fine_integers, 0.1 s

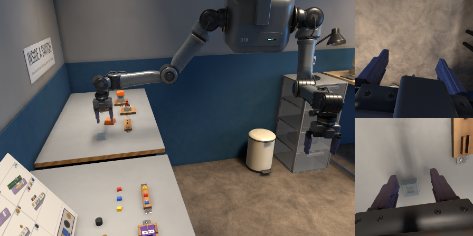R 172 -804 79, -1 0 -100, -21 98 0, 61. L 495 194 89, 0 0 -100, 0 -100 0, 94. Base. Camera 1476 -327 643, -92 -6 -39, -6 100 -2
17215,-80360,7872,3311,-31185,-10,6098,49471,19394,8921,-31409,-1,-5,9400,0,0,0

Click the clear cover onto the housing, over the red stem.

21644,-81075,6511,3159,-31261,24,6098,49461,19363,8892,-31416,-1,0,9400,0,-9,1
